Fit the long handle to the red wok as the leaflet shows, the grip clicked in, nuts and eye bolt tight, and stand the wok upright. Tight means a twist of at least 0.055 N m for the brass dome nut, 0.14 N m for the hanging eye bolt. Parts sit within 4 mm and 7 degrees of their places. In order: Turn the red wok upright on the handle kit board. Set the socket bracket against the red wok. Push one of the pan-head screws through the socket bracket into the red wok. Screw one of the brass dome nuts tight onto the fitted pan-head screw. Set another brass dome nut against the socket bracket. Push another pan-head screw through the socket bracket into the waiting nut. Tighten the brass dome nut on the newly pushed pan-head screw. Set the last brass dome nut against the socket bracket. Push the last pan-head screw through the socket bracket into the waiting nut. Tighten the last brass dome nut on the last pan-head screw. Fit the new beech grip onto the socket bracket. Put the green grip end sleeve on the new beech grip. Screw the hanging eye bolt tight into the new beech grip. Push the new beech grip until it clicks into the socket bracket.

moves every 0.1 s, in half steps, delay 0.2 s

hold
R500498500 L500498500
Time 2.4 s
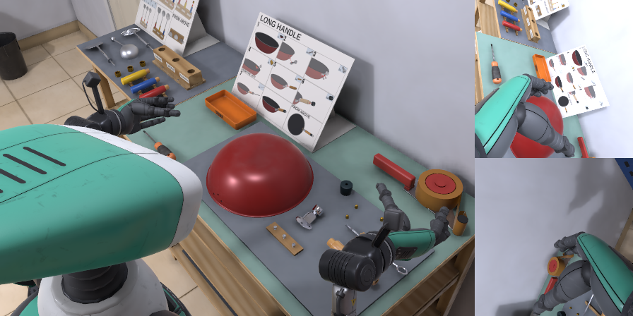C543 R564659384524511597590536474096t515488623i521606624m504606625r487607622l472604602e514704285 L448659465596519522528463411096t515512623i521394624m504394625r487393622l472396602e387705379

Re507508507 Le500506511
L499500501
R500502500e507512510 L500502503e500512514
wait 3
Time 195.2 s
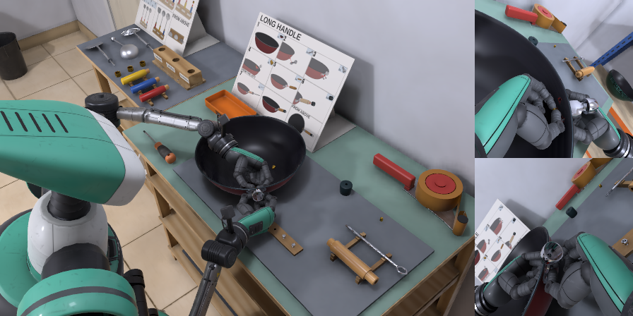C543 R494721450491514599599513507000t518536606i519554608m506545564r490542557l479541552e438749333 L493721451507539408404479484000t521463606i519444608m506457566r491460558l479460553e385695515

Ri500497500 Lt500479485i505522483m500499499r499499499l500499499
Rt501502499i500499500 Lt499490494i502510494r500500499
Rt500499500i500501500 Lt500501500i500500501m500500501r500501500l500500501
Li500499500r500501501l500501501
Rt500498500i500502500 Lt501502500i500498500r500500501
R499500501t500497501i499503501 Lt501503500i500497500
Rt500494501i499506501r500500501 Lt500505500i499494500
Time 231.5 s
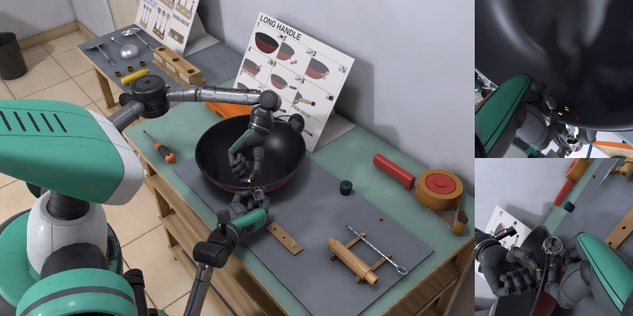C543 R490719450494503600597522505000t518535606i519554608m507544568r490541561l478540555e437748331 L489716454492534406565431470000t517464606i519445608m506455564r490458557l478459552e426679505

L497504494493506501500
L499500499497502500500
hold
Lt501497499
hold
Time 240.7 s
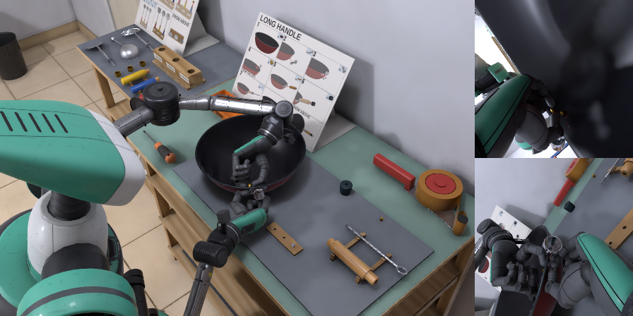C543 R490719451494503600597522505000t517535607i519554609m507544564r490543557l478541553e437749331 L489717451496537407594471484005t517467606i518439608m506456573r490460566l479461559e433680499

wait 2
Lt500497501i500504500
L499502501t500496501i500506500
Lt500496500
Li501506500
Lt500501499i500502499
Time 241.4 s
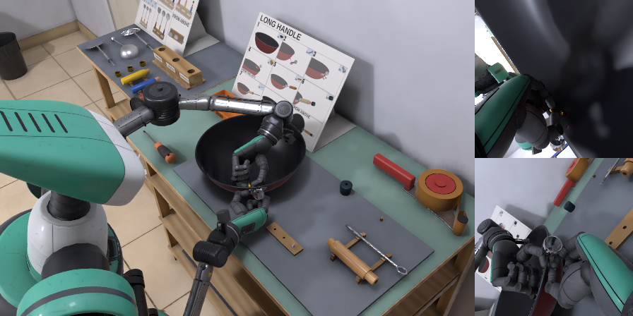C543 R490719451494503600597522505000t517535607i519554609m507544564r490543557l478541553e437749331 L489717451496537407594471484000t517464607i518443609m507457574r490460566l479461559e433680499

L499498499500504494500t501499498i501504497m500500499r500500498l500499499
L499500499498516460500t501495496i501506495m500500497r500500497l500500497
L500500500497530423500t501493496i502507495l501500497
L499500501496538405500m500500497r500500497l501499497
R499498501 L500500503496540402500i501507496m500500497r500500497l501499498e432492542
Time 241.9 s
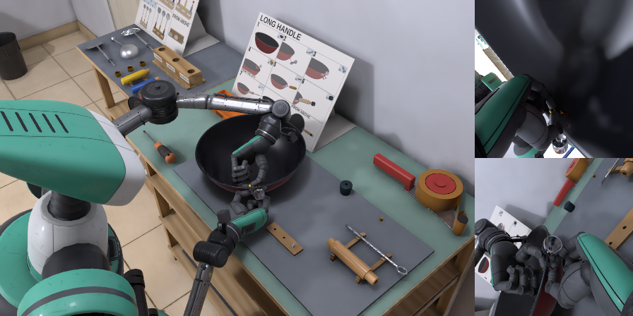C543 R490719451494502600597522505000t517536607i519554609m507544564r490543557l478541553e437749332 L489718451496537407585453477000t518464605i519445607m507457572r490460564l479461557e431680501

L500500503496540402500t501493497i501509496m500500497r500500497l500500498
L501498501496538402500t500493497m500500497r500500497l500500498
Rt502504498i501496497 L500498500494538401500t500492497m500500497l500500498
Rt502503498m500500501r500500501 L500498500496536408500m500500497r500499497l500499498
Rt502504498 L499498501497522442500e447502514
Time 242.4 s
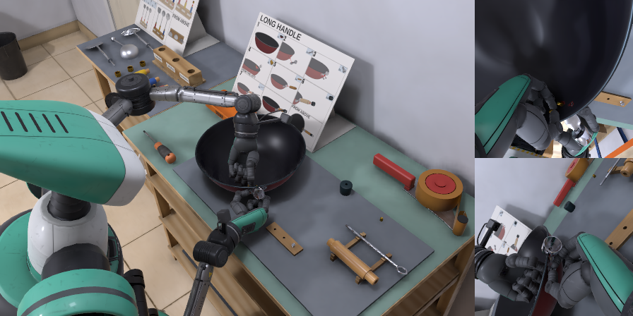C543 R490719451494503600597522506000t518535607i519554609m507544564r490543557l478541553e437749332 L489718451495537407495407463000t518463605i520446608m507457567r490460560l479460553e409681513

L500498500499508479500i500510494m500499498r500499498l500499499
Rt501504498
hold
Lt497491495m500499498r499499499l500499499
Lt498492496m500499499
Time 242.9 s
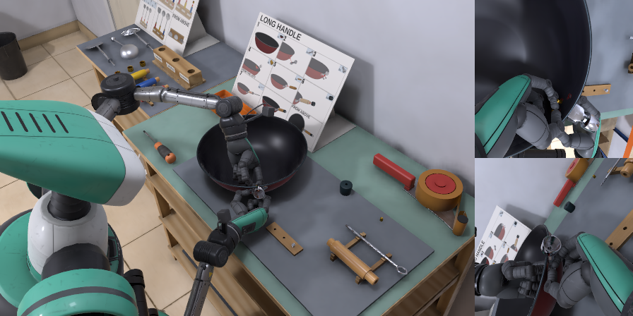C543 R490719451494502600597522505000t519536606i519554608m507544565r490542558l478541553e437749332 L489719452495537407468412466000t521463606i524448608m507456564r490459557l478459552e402681515

Rr500500499 L501496499t500496498i497506496r500499500
Rt500505498 L500496500500500500500t502501500i499500500m500501501r501501501l500501501
Rt499504498i501496498m500500499 L499496499502488528500t502502500i500499500
Ri501497499 L499498496502472569500t501502500i501498500
Ri500496499 L500500494503464593500t501503500i502497500
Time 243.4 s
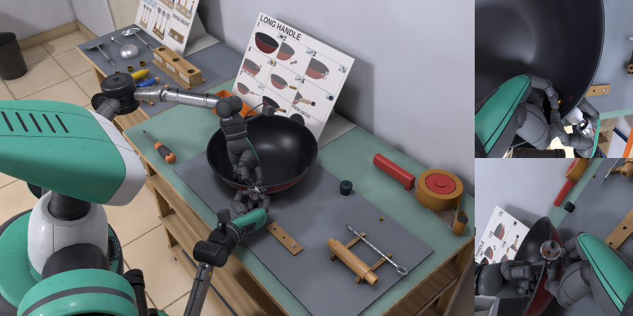C543 R490719451494503600597522505000t519539605i519552607m507544565r490542558l478541553e437749332 L489718452496537407470411466000t520464606i524447608m507455563r490459557l478459551e402681515

Ri500497499 L500500497504462601500t500504500i501493500m500500502r500500501l501500501
Rt500502500i500497499 L499498499504462601500t498503500i497491500m500501506r499501504e583490460
L497498497504460601500t497500500i494493500m500501507l501501505
Rt499501500i500498499m500500501 L499498499504462598500i495497500m500500506r500502503
Rm500500502r500499501l501500501 L497502497502478564500m500500505r500499504l500501503
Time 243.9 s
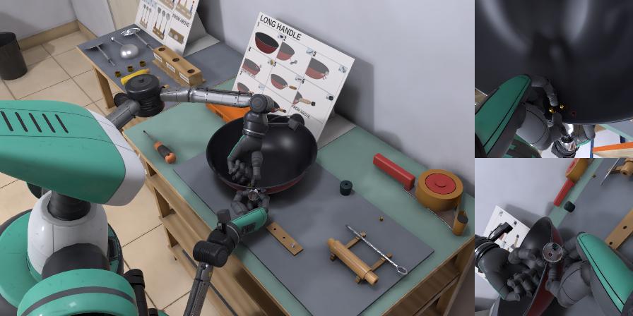C543 R490719451494503600597522505000t518539605i519550607m507544564r490542558l478541553e437749332 L489718452496537407556424468005t520468606i523440607m507457568r490460560l479459553e421679508

Rt500503499i501497499 L497500497502492526500t499500500i497499501r500499504l500500502
Rm500501500r499500500l501500500 L496500496i497499501l500500502
Rl500500499 L496500496499500501500r500500502
Rt500504499i500498499 Li498499501l500500501
Ll500501501
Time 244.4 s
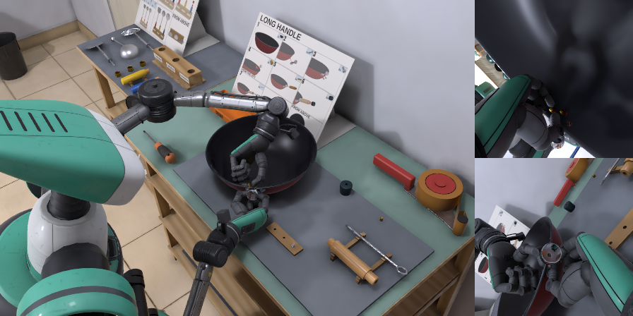C543 R490719451494503600597522505000t518539606i520549607m507544565r490542558l479541553e437748331 L489717452496538408584451476004t518467606i518439607m507457574r490460565l479460558e430679502

R500498500 L500498500500500500500
Li498499501
Rm500500499 Li498499501
R499500501 Li499500500
hold
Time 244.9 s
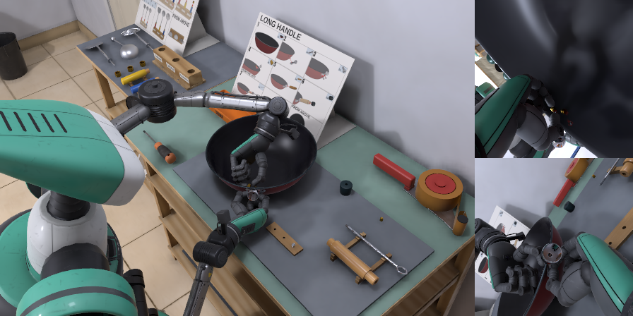C543 R490719451494502600597522505000t517539606i520550607m507545565r489542558l478541552e437748331 L489717452495537407584451476004t518467606i518438608m507457574r490460566l478461559e430679502

Rt500501499i500500499m500499501 Li500500499
Rm500499502r500500501l501500501 L497500500
Rm500499503r500500502l501500502 L496502498499504487500
Ri500499500 L494502497499510476500
Rl500499501 L494502497501496510500
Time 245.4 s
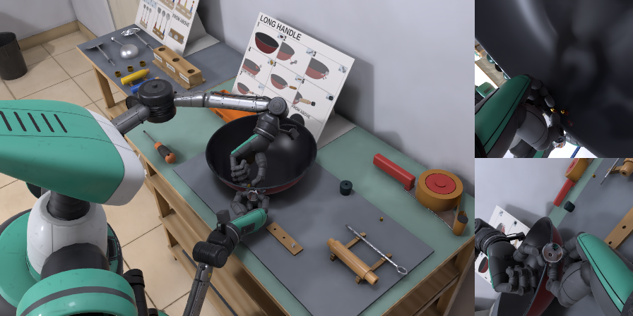C543 R490719451494502600597522505000t517539606i519551607m507544566r490542558l479541553e436748331 L489717452495537407583450476004t518467606i518439607m507457574r490460566l478461559e430679502

Rr500499501 L497500497503476558500
Rt500501500 L500500497501476559500
Rm499500501 Li499498501
Li499498502
Rt500501499m500500501l501500500
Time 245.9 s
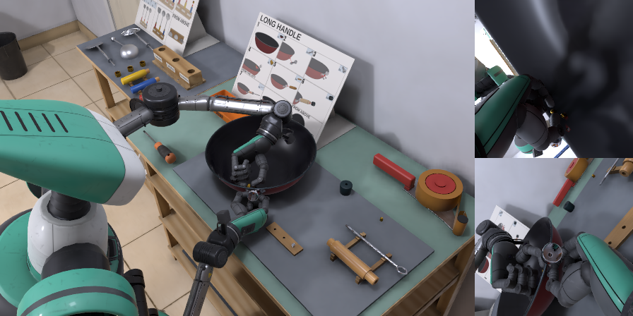C543 R490719451494502600597522505000t517539606i520550606m507544567r490541560l478540554e436749331 L489718452495537407594471483004t518467606i518440607m507457574r490460566l478461559e433681500

hold
L500500494500500503500
hold
Li499498501
hold
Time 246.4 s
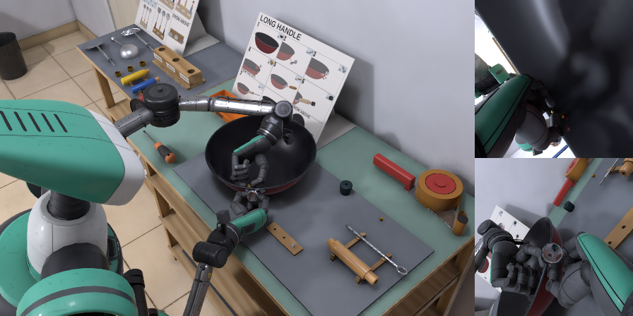C543 R490719451494503600597522505000t517538605i520550606m507543568r490541561l479540555e436748331 L489718452495537407594472483004t518467606i518440608m507457574r490460566l478461559e433681499

R499498499t501500500i500501501l500500501 Li499497501
R499500496t500498500i499506501m500500502r500500502l500500502
R496502493499506496500t500495501i499510501m500499504r500499505
R493504490499516490500i499510501l500500502e456510509
R492504488498526486500i499506501m500499503l500500502e447510514
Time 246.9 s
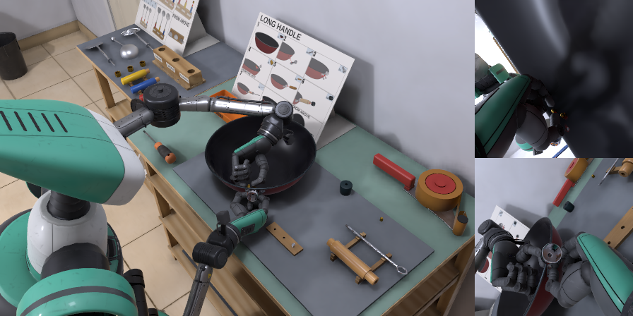C543 R490719450494503600597522505000t517537605i519553607m507543569r490541562l478540556e436748331 L489718452495537407594472483004t518467606i518439608m507457574r490460566l478461559e433681499

R492500494496530481500m499501503e447508520
R492498500498530480500r500500501l501500502e454506527
R494498505499528482500i500499500e464504529 Li500499501
R497498506499520487500t500501500i500499500e478502523
R498496504l500499501
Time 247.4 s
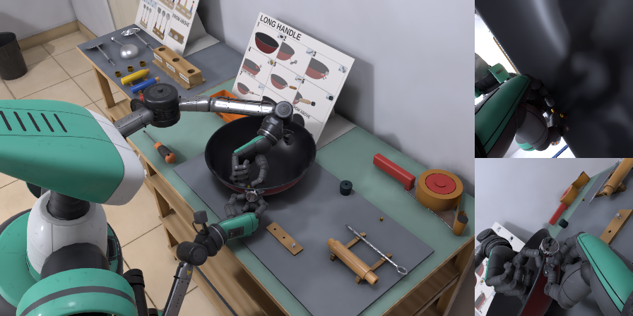C543 R489720449518504598598507481004t517533606i518561608m506543574r490540566l478540559e424750335 L489718452495537407594472483004t518467606i518438608m507457574r490460566l478461559e433681499

hold
hold
Li499500500
R496496501e506500497
R493494501e513500496
R494494503e517500498
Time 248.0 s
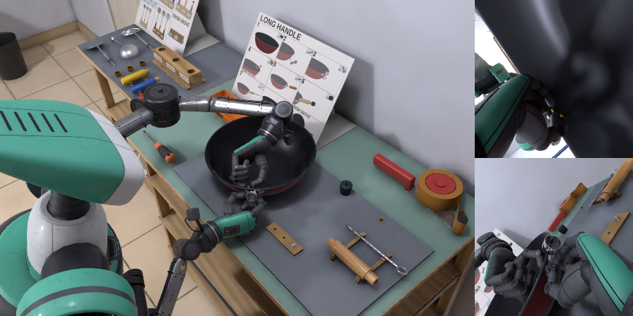C543 R489720449525504597597503475003t517534606i518561608m506543574r490540566l478539560e422751338 L489718452495537407594472483005t518467606i518438608m507457574r490460566l478461559e433682499

R498496504e518498499
R501498504e514498500 Li500500499
R501498504
hold
Ri500499499
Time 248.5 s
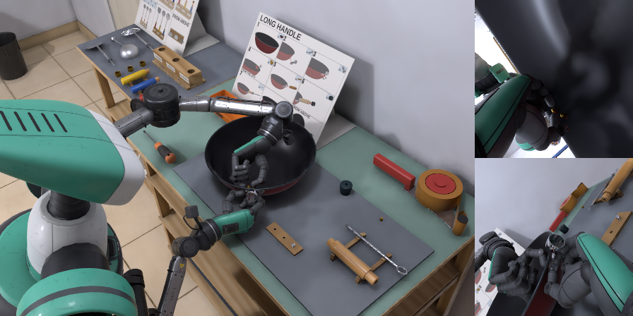C543 R488719450525504597597503475003t517534606i518561608m506543574r490540566l478539560e426751337 L489718452495537407594472483004t518467606i518439607m507457574r490460566l478461559e433682499

Li500500501
hold
Rt500501500i500498500
R500496500t500504500i500496500
R500496503
Ri500496500
R499496501t500497500i500496500
hold
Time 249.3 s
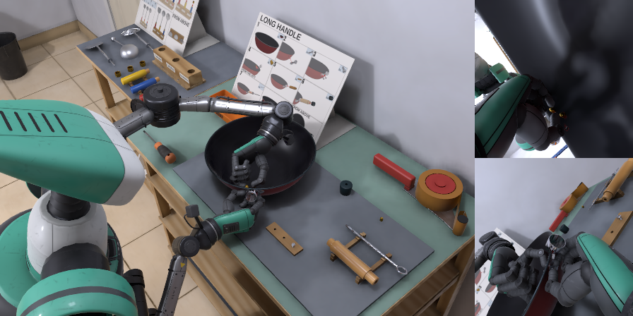C543 R488719451525504597597503475000t517537607i518558608m506543574r490540566l478539560e426751338 L489718452495537407594472483004t518467606i518439608m507457574r490460566l478461559e433682499

Ri500496500
Ri500496500
hold
Rt500503499i500499499m500500499r500500499l501500499 L499500499t500501501
Rt501506498i501497498m500500497r500500497l501500497
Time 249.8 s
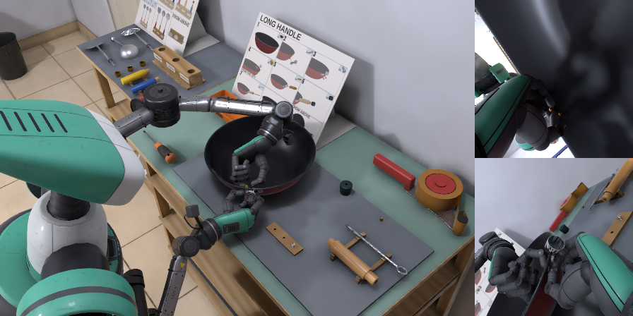C543 R488719450525504597597503475000t517534607i519555608m506543574r490540566l478539560e426751338 L489718452495537407594472483004t517467606i518439608m507457574r490460566l478461559e433681499

Li499500500
Rm500500497r500500497l501500497
Rm500500497r500500497l501501497 Lt501501501
Rm500500497
Ri500496498m500500497r500500497l500500498 L499500499500502497500
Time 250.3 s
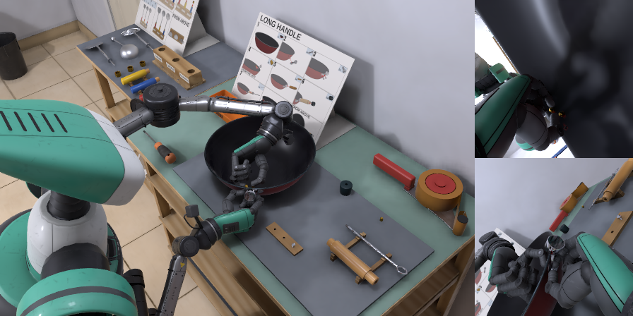C543 R488719451525504597597503475000t517535607i519555608m506543571r490540563l479539556e426751338 L489718452495537407594472483004t517467606i518439608m507457574r490460566l478461559e433681499

R499496501m500500497l500500498 L497500500498512486500e500486500
L497498500495524474500
Rm500501498r500501498l500501499 L497498500494534464500t501501501e501480499
R499498501t501504498m500501498l500501499 L494500497494538459500i500500499
Rt500503499i500497499m500501500r500502499l500501500 L495500494496536460500t499501501i500500499
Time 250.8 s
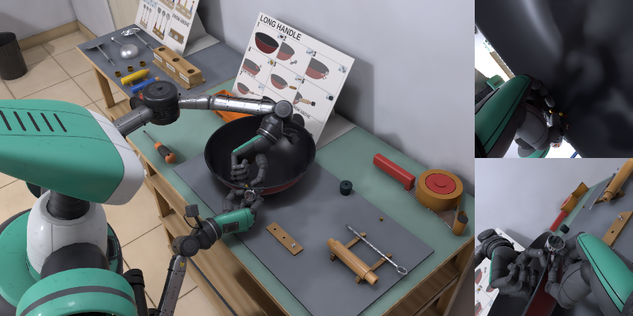C543 R488718451525504597597503475000t517535607i519555608m506544566r490540559l479540553e426750338 L488718452487536408585456471004t518467606i518439608m507457574r490460566l478461559e433679499

Ri500498499m500500501r500501501 L495500494495532466500t499500500i500500501
Rm500499502l500500501 L496500496498520480500t499499499i500500501
Rl500500501
Rm500500502r500500501 L499498499
hold
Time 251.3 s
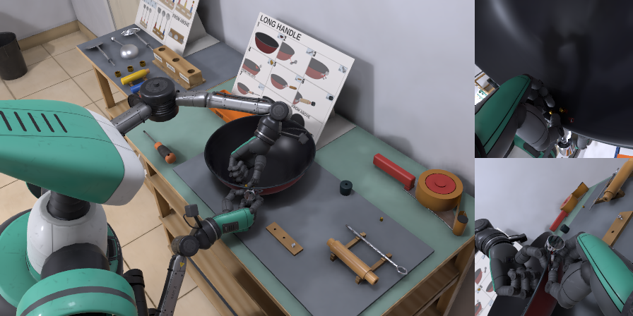C543 R488718451525504597597503475000t517536607i519555608m506544566r490541559l478541553e426751338 L486718451475537411563437455005t517468607i518439608m507457574r490460566l478461559e432677500

Rt501503498i501497498 Lt500498500i500503500
Rm500500499 L497496500t500496500i500505500
Rm500500499 L497494500t500496500
Ri500497499r500500499 Lt500501500i501505500
Li501505500
Rt500502499 Lt500499498i500503498
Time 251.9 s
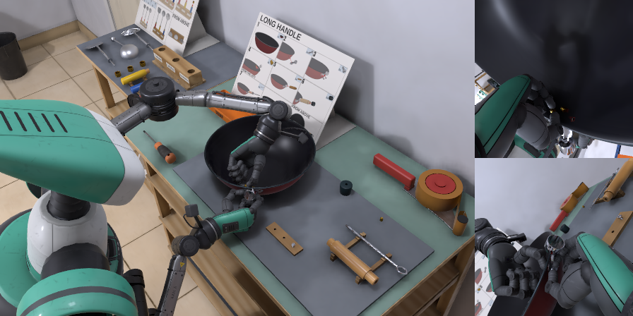C543 R488718451525504597597503475000t517535606i519555608m506544567r490541560l478541554e426751338 L486717451475537411563437456000t518465606i518443608m507457574r490460566l478461559e432677500

Rm500500501 L499500501497502494500t501493496i501504496m500500497r500500497l501499498
Rr500500501 L500500500488514464500
Rl501500501 L500500500481528433500t501494498m500500497r500500497l501499497
L499500501478534416500i500505498m500500497r500500497
L499500501477536412500t500494498i501506498m500500497r500500497l500500498e422508543
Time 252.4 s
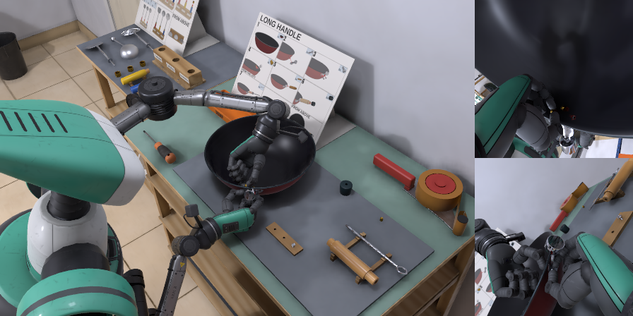C543 R488718451525504597597503475000t517535606i519555608m506544567r490541559l478541554e426751338 L486717451475537410555429456000t518465605i519445607m507457572r490460564l479460558e430677502

L501500501477536412500t500493498i501507497m500500497r500500497l500500498
L501500499478534419500t500493497i502508495m500500497r500500497l500500498
L500498500487520449500t500492496i502509494m500500497l500499498
L499498499495506480500m500500497r500499497l500499498
Lt500494497i501508495l500499498
